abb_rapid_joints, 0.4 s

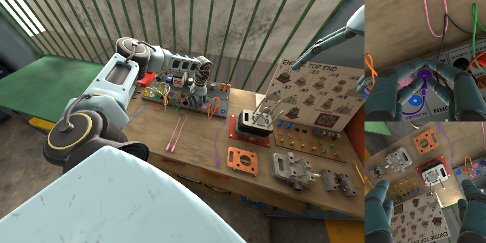R joints 126 -12 -128 24 -37 107 121, 548 -24 1226, 0 0 -100, 0 100 0, 112, tips 19 -66 131, 19 66 131, -19 66 131, -19 -66 131. L joints 96 46 -118 71 -75 74 116, 534 335 875, -10 -2 -99, -10 100 -1, 6, tips 19 11 131, 19 -11 131, -19 -11 131, -19 10 131. Torso joints 707. Base. Head 43 54. Camera 109 52 1398, 43 40 -81, 68 -74 0
T_ROB_R: MoveAbsJ [126.2,-11.7,-127.6,23.6,-36.5,107.1,121.3], vmax, fine, tool0;
T_ROB_R: g_MoveTo 111.7;
T_ROB_R: Set_thumb [18.6,-65.9,131.2];
T_ROB_R: Set_index [18.6,65.7,131.2];
T_ROB_R: Set_middle [-18.6,65.7,131.2];
T_ROB_R: Set_ring [-18.6,-65.7,131.2];
T_ROB_L: MoveAbsJ [95.6,46.1,-118.3,71.0,-74.8,73.6,116.3], vmax, fine, tool0;
T_ROB_L: g_MoveTo 6.0;
T_ROB_L: Set_thumb [18.5,11.5,130.7];
T_ROB_L: Set_index [18.6,-10.7,130.6];
T_ROB_L: Set_middle [-18.6,-10.8,130.7];
T_ROB_L: Set_ring [-18.6,10.4,130.5];
Set_torso [707.0];
Set_base [0.0,0.0,0.0];
Set_head [42.6,53.7];

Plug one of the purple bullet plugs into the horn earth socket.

T_ROB_R: MoveAbsJ [126.4,-11.5,-127.5,24.1,-36.4,106.9,121.5], vmax, fine, tool0;
T_ROB_L: MoveAbsJ [100.3,51.1,-118.6,80.0,-79.4,71.4,121.2], vmax, fine, tool0;
T_ROB_L: g_MoveTo 14.5;
T_ROB_L: Set_thumb [18.5,15.2,131.4];
T_ROB_L: Set_index [18.6,-15.5,131.3];
T_ROB_L: Set_middle [-18.6,-15.5,130.4];
T_ROB_L: Set_ring [-18.6,16.6,131.3];
Set_base [-0.1,-0.1,0.0];
